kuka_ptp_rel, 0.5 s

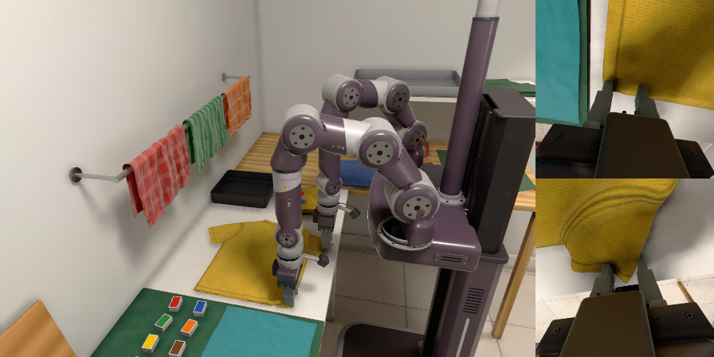R joints -38 30 37 113 0 0 38, 275 -19 778, 0 0 -100, 1 -100 0, 34. L joints 11 35 30 115 -7 0 -5, 338 246 778, -1 0 -100, -1 -100 0, 34. Torso joints 683. Base. Camera 156 988 1565, 26 -84 -48, -96 -27 -5

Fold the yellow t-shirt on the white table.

R: PTP_REL {A1 0.02, A2 -2.79, A3 -3.95, A4 4.27, A5 -2.72, A6 2.43, A7 -13.65}
L: PTP_REL {A1 0.05, A2 0.52, A3 -9.39, A4 7.08, A5 -0.06, A6 1.77, A7 -14.27}
L: GRIP(30.7)
